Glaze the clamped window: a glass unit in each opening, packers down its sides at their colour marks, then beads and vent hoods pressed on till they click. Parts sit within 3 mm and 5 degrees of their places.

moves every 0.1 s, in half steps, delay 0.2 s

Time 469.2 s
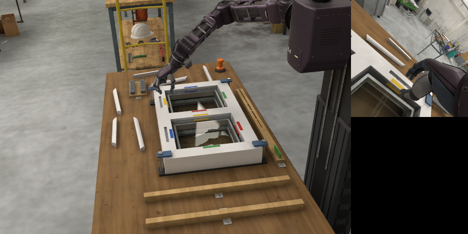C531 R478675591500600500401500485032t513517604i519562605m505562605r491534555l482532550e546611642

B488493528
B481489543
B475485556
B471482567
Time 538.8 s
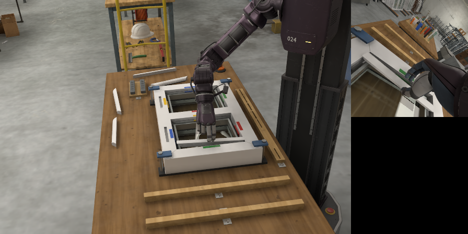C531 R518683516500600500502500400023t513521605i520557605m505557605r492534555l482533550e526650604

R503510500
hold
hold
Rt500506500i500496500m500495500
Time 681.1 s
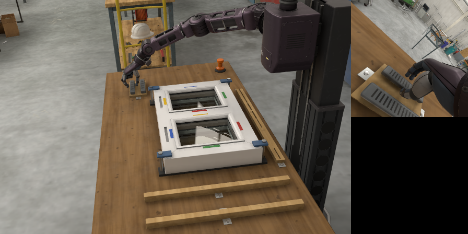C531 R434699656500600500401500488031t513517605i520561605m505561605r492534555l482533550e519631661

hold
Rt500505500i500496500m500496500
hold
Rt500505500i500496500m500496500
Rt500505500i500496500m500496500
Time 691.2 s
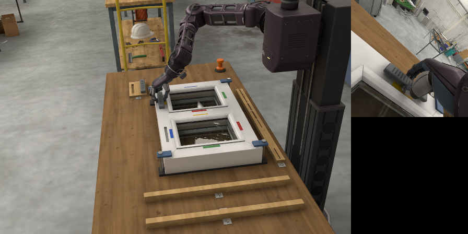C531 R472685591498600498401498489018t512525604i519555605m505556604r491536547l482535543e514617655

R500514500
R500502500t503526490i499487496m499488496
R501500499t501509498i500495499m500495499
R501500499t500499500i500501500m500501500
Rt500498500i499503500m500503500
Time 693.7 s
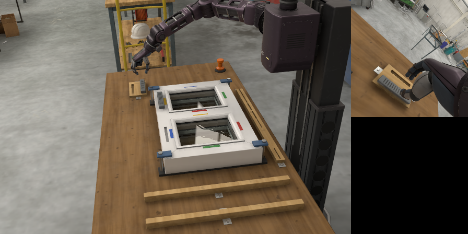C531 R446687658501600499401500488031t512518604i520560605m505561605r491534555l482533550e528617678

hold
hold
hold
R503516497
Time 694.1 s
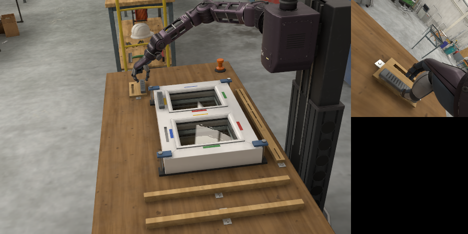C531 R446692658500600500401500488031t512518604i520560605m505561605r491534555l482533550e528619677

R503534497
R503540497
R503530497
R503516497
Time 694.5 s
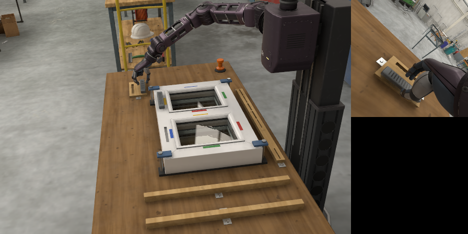C531 R446698657500600500401500488031t512518604i520560605m505561605r491534555l482533550e527622676

hold
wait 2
Rt500504501i500496501m500494500
hold
Rt500504500i500495500m500494500
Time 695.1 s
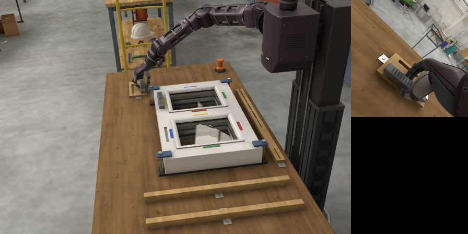C531 R446700657500600500401500488029t512518604i520560605m505560606r491534555l482533550e526623675

Rt500505500i500493500m500494500
Rt500501500i500493500m500499500
Rt501505499i500497499m500497498
R504498498t502516495i499493497m499492496r500500498l500500499
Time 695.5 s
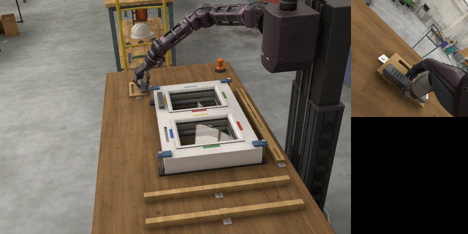C531 R446699657500600500401500488021t512521605i520555606m505555606r491534555l482533550e526623675

Rt503526490i498489495m499488494l500500498
Rt503527489i498487495m499487494r500500497
Ri498486495m500486494l501500498
Rt503525490r500500498l501500498
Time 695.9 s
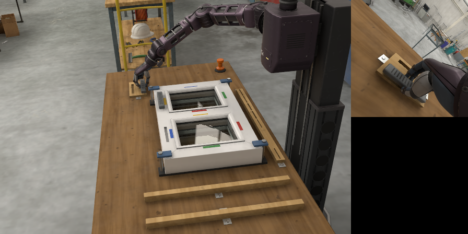C531 R446700657500600500401500488018t513523604i520555605m505555605r491534554l482533548e527623675

Rr500500498
Rr500500498l500500498
R503494497
R503476497r500500498l500500498e503482505
R501450499e508468512
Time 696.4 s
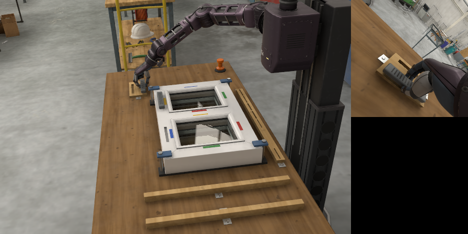C531 R446699657500600500401500488018t513523604i520554605m506554605r492534550l482533545e527623675

R501416499e514454520
R505396491t502526490r500501498l500501499
R512392465
R520406432
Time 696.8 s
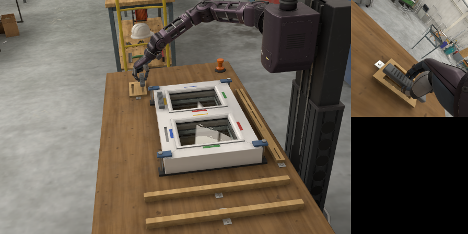C531 R447683656500600500401500488018t513523604i520554605m506554605r492534548l482534543e529615678

R525442399
R531476378e482476478
R533496369
R535498368
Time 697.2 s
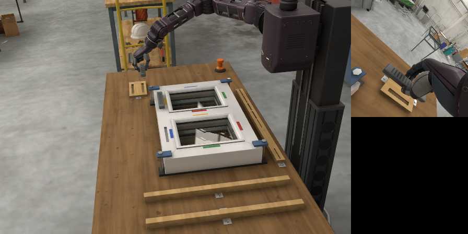C531 R452673636500600500401500488018t513523604i520554605m506554605r492535547l482534543e528609678

R535500368
R535500368e457500440
R535500368e456494432
R535500368
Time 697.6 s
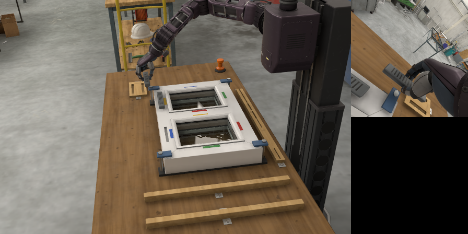C531 R457673614500600500401500488018t513523604i520554605m506554605r492535547l482534543e520608668

R536500366
R536500366e460504403
R535498368e466502397
R535498368e472500393
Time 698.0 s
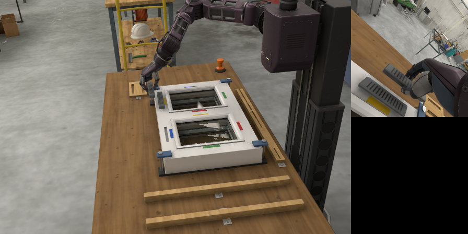C531 R464673588500600500401500488018t513523604i520554605m506554605r492535547l482534543e512608651

R535498368
R535500368
R535500370
R536498369e506508379
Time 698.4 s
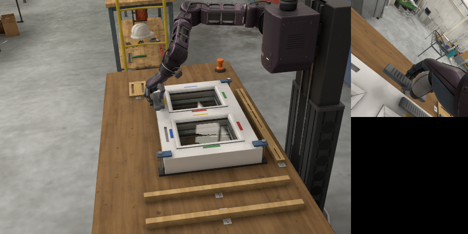C531 R471673558500600500401500488018t513523604i520554605m506554605r492535547l482534543e507609629

R535502373e514514379
R531506381
R525520412
R517528445e517560454
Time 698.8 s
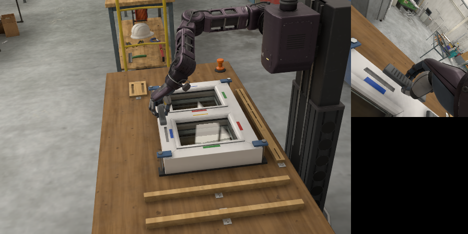C531 R477674536500600500401501488018t513523604i520554605m506554605r492535547l482534543e510612605

R507522477e509554484
Rt504526490r500501499l500501500
hold
hold
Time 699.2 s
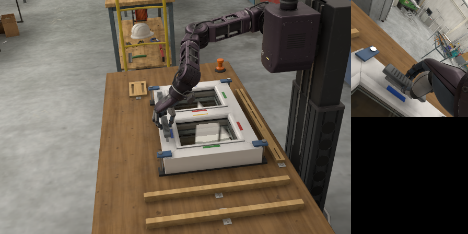C531 R479678529500600500401500488018t513523604i520554605m506554605r492535547l482534543e512621599

hold
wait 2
R503500503
hold
R501500501
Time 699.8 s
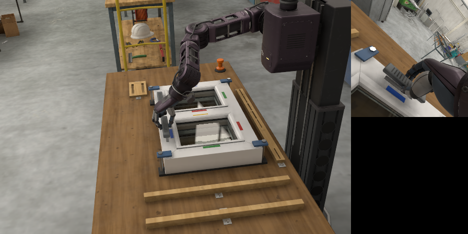C531 R479678529500600500401500488018t514523604i520554605m506554605r492536547l482535543e512621599

hold
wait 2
R504508501503500511500e503516497
R506516502507498519500e504526498
R507524501507498522500e507534495
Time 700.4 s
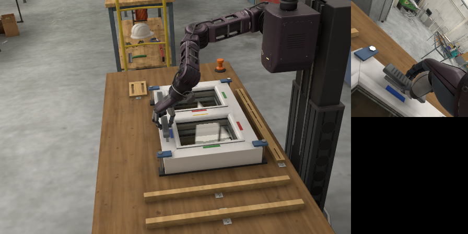C531 R479678530498600501401498488018t514523604i520554605m506554605r492536547l482535543e512621599

R506524500505498515500e507528495
R508516499504500504500e505518497
R508508499501500493500
R507504498501500487500
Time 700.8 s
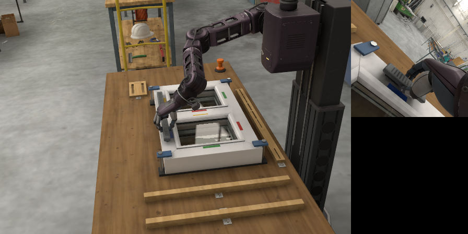C531 R479682530488599504402488486018t514523604i520554605m506554605r492536547l482535543e513627598

R500502497499500486500
R500502494499500486500t502526490m498487495r500501500
R500500494498500487500
R500502500495500493500
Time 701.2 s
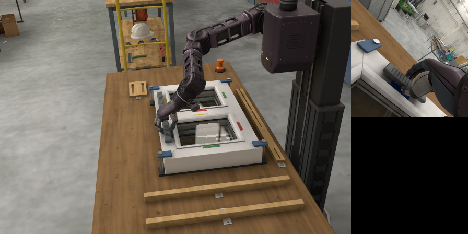C531 R480683530496600504401496486018t514523604i520554605m506554605r492536547l482535543e514627598

R500502503493500496500
R500502503
hold
hold
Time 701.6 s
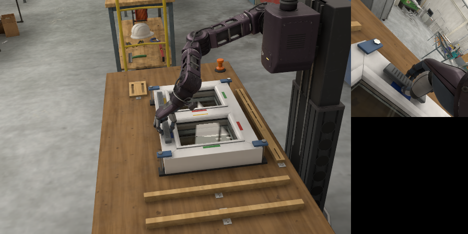C531 R479684529501600501401501486018t513523604i520554605m505554605r492536547l482535543e513628599

R501506501t503533485i497482493m500484493
R501512501t504534484i497481493m500483492
R501518501t504534483
R500524500
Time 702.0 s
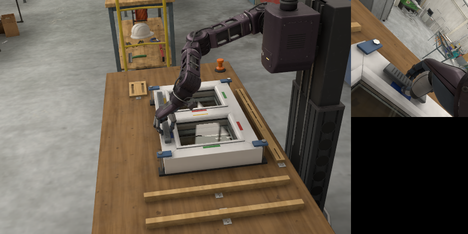C531 R479684530500600500401501487018t513524604i520554605m506554605r492536547l482535543e513628599

R501530499
R500532500
R501534501
hold
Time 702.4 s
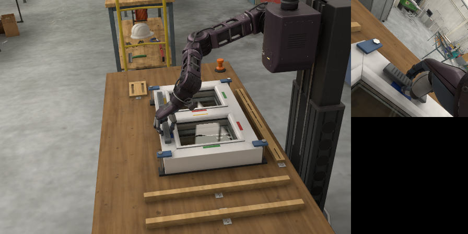C531 R479685530499600500401499487018t513523604i520554605m507553605r492536547l482535543e514629599

hold
R500518500
R500504500t502527489i498486495m498487494
R500502500t501509498i499495499m499495499
Rt500499500i500501500m500501500
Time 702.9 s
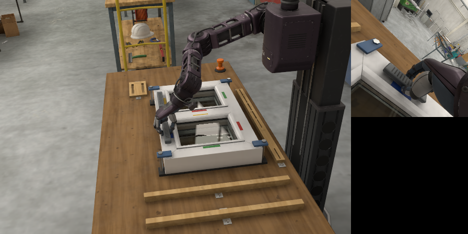C531 R479684530500600500401500487018t513523604i520554605m507554605r492536547l482535543e513629599

Rt500498500i500503500m501503500
Rt500496500i500505500m501505500
R503502500i500505500m500505500r500498502l500500501
Rt499498500i500506500m499504500r500499503l500498504
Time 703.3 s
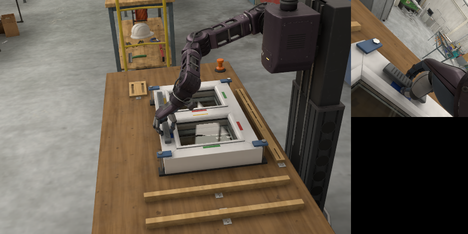C531 R479685530501600501401501487024t513520604i520556605m507557605r492536547l482535543e513629599

Ri500506500m498502500r500498506l500499503
R501496499r500500504l501498503
R501474499t499498501r500500502l501499503e496478502
R501444499i500501501r500500502
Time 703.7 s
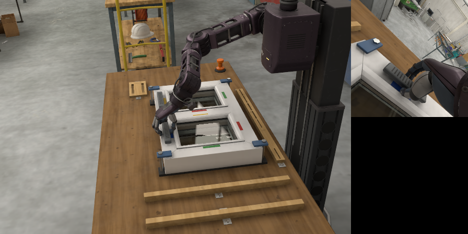C531 R479685530501600501401501487029t513519604i520562605m505560605r492534552l482533547e513629599

R504410501499500501500t500500501i500498500e488436508
R510390504t500494500i500504500m500507500l500500501e488414511
R533388514t500491500i500508500m500510501r500500501l500500501
R561404525m500509500r500500501e496382526
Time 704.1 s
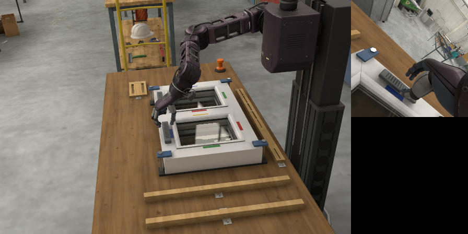C531 R480669530500600500401500487033t513516605i520563605m505562605r492534554l482532549e511618601

R586422536e506374529
R592432541e517378526
R583446536e524394518
R564460527e526414510
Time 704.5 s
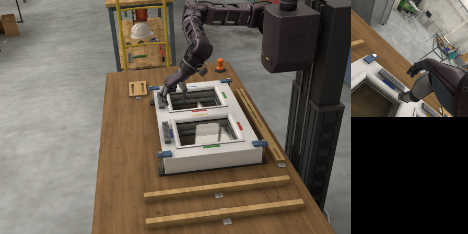C531 R494652536500600500401500486049t512509605i520570605m505571605r492534555l482532550e512594606

R538478515e519448503
hold
hold
hold
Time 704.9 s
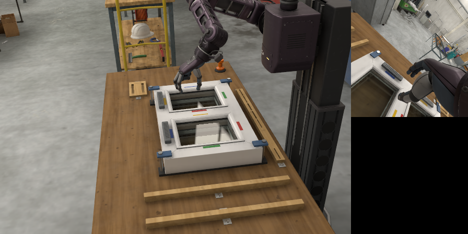C531 R502647540500600500401500487049t512508605i520570605m505571605r492534555l482532550e516583608

hold
hold
R503500497
hold
hold
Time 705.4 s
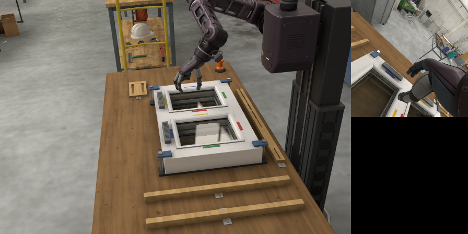C531 R502647540500600500401500487049t512508605i520570605m505571605r492534555l482532550e515583607

hold
hold
hold
hold
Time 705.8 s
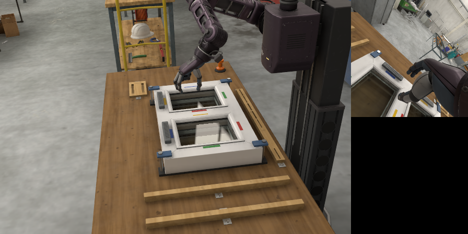C531 R502647540500600500401501487049t512508605i520570605m505571605r492534555l482532550e516583607

hold
hold
hold
hold
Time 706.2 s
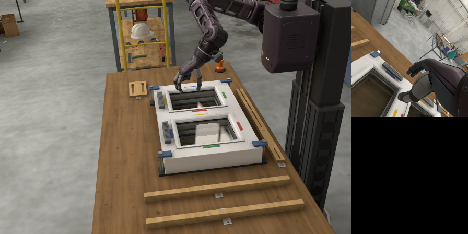C531 R502647540500600500401500487049t512508605i520570605m505571605r492534555l482532550e516583607

done
